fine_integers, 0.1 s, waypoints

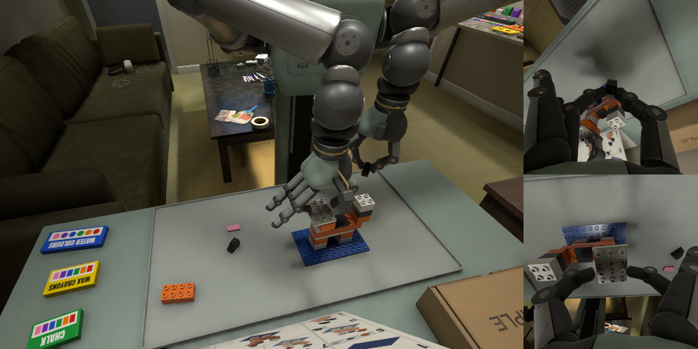R 558 -71 137, 0 0 -100, 21 -98 0, 42, tips 0 -31 130, 23 102 130, 0 29 131, -23 102 130. L 447 61 158, -2 -5 -100, 50 86 -6, 9, tips 0 14 144, 23 -89 140, 0 -12 146, -23 -82 144. Base. Camera 936 -195 560, -76 1 -65, 4 100 -3
55779,-7111,13655,-31238,-3336,-12,4205,0,-3093,13009,2303,10222,12958,0,2882,13084,-2303,10159,13018,44725,6063,15770,-8128,-30262,884,863,0,1411,14370,2303,-8869,14027,0,-1222,14590,-2303,-8202,14382,0,0,0

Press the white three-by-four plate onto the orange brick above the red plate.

55631,-6738,13570,-31324,-3169,-108,3677,0,-2944,12876,2303,10304,12879,0,2434,13038,-2303,10241,12948,44739,6111,15739,-8128,-30258,875,0,0,-895,13167,2303,-8923,13939,0,2571,12092,-2303,-8166,14400,55,6,2
